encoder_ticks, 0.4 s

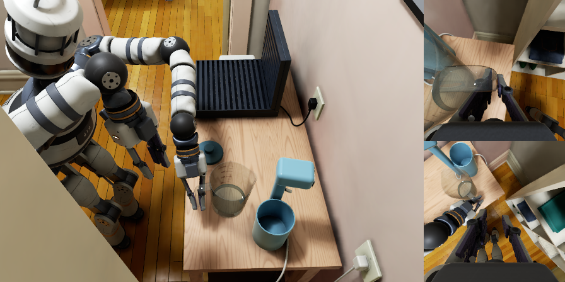R joints 168 29 70 82 -60 -101 64, 439 -182 1088, 25 -10 -96, -30 -95 2, 31. L joints 127 7 77 81 -85 -47 14, 512 -127 842, 30 -49 -82, -87 -48 -3, 9. Torso joints 375. Camera 667 -494 1654, -18 58 -80, 96 29 0
3956,2383,2848,2977,1364,894,2779,31,3489,2130,2919,2971,1085,1517,2208,9,375

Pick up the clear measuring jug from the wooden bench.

3944,2377,2831,2994,1304,941,2848,31,3513,1920,2860,2857,992,1521,2504,0,376
